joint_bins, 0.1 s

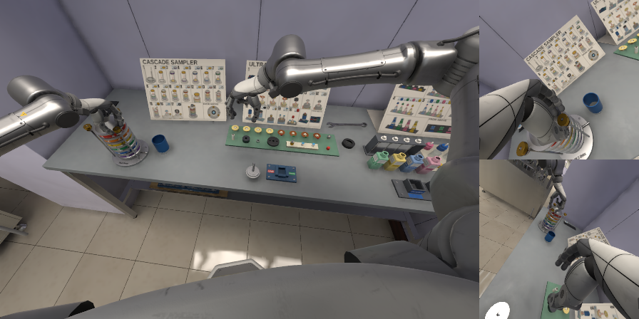R joints 79 63 -80 122 76 -43 21, 600 -100 1072, 0 0 -100, 51 86 0, 57, tips 13 14 134, 25 88 136, 7 88 135, -11 44 71. L joints 45 71 -49 105 63 -53 29, 687 371 1012, -1 -1 -100, -95 30 1, 31, tips 15 -27 134, 25 -74 135, 6 -74 135, -11 -43 71. Torso joints 794. Base. Camera 128 -11 1483, 58 -9 -81, -16 -99 0

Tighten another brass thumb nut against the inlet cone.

128 128 128 128 128 128 128 141 128 128 128 128 128 128 128 128 128 128 128 128 127 126 129 130 119 120 145 75 128 128 128 128 128 128 128 128 128 128 128 128 128 128 128 128
